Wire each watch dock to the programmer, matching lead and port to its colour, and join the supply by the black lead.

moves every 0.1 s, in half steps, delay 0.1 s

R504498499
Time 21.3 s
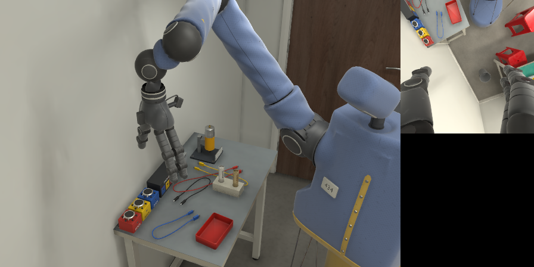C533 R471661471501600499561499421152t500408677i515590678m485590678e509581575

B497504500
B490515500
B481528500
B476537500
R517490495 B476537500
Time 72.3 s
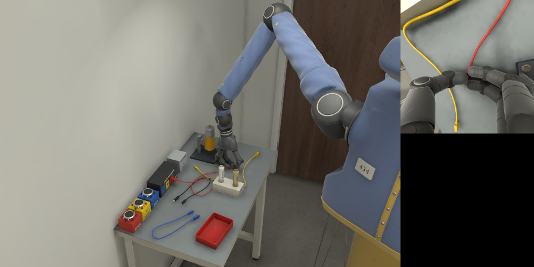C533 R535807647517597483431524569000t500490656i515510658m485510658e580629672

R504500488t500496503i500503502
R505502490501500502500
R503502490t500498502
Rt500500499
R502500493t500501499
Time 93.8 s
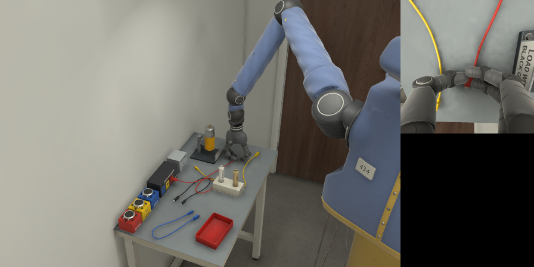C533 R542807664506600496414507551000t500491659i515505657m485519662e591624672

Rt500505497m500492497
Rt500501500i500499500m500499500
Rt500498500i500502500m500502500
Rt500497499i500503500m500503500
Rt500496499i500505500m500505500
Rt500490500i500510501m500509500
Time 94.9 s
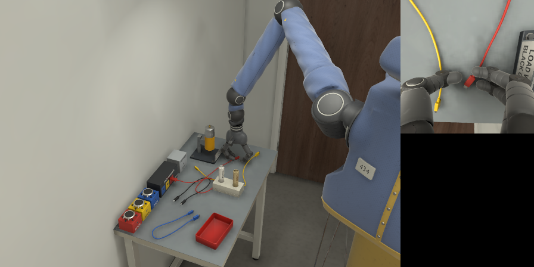C533 R542808664506600496414507551023t500478658i515518658m485530660e591624672

Rm500493500
R499486496i500506503m500491500
R495462493i500506503m500493500
R493452481499490498500i500502501
R488464468499472498500i500498499
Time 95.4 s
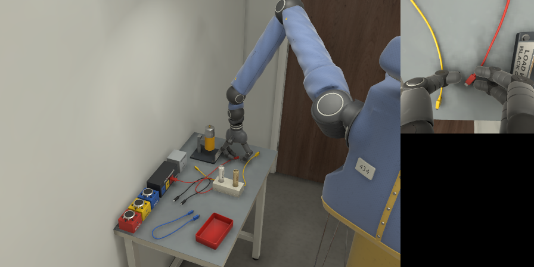C533 R542806663506600496414507551024t500477658i515523661m485524660e592622672

R482480460501460497500
R481486456501454497500e458500493
R485490467499464498500
R494494485499482498500i500499500
hold
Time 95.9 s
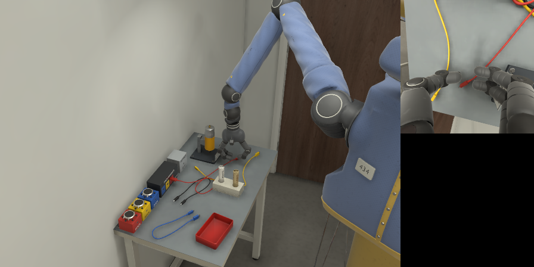C533 R538798654509600498402509520022t500477658i515522660m485522660e587617669

hold
R505504509500518500500t500503500i500496500m500496500
R508510520500536500500t500504500i500495500
R509512529499546503500t500504500m500496500
R512514530499550503500t500501499i500499499m500499499
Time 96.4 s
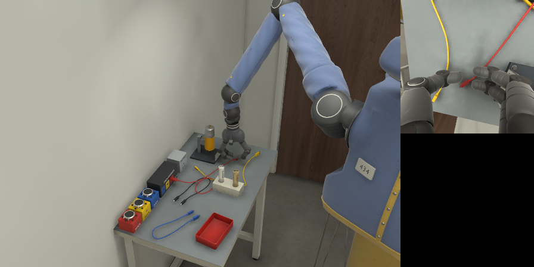C533 R539800656509600498405509530017t500480658i515519660m485519660e587618669

R511512528500548500500t500501500i500499500m500498500
R509512522500540500500t500500499i500498499
R505516513501524502500t500503498i500496498m500497499e511528511
R501520504503508503500t500501500i500499500m500499500
R499512498t500503499i500498499m500498499
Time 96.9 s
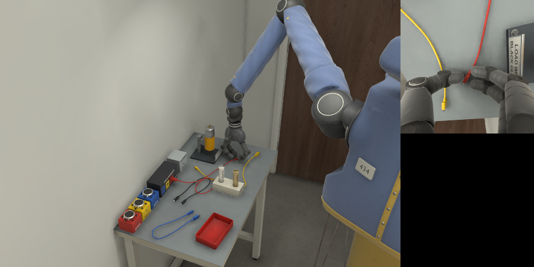C533 R541804663506600494423509563011t500482657i515516659m485516659e593623672

Rt500499502i500502502m500501501
R501498497i500502501
R501498497
hold
R500498500t500501500i500499500m500499500
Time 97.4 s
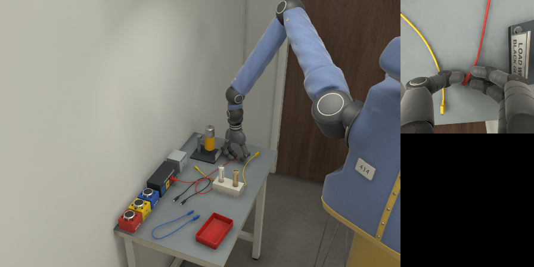C533 R541806663505600495423507564011t500482659i515516660m485516660e593625673

R497500503t500504498i500498499m500498499
R497500508t500501499i500499500m500499500
R495498510t500503498i500498499m500498499
R494496511t500505498i500496499m500496499
R494498511499500498500t500506497i500496498m500495498
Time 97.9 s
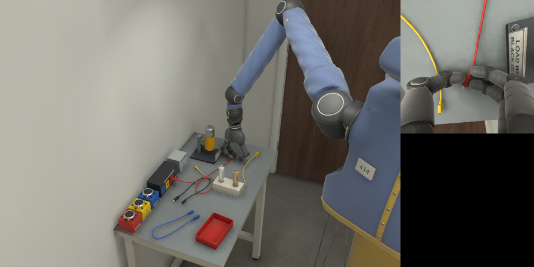C533 R540807665505600495423507564008t500484657i515515659m485515659e592625673

R495498508t500498502i500501501m500500501
R494498507t500496503i500502502
R494500507497500499500
R495500504497500497500i500503502
R496502501495500493500i500504502
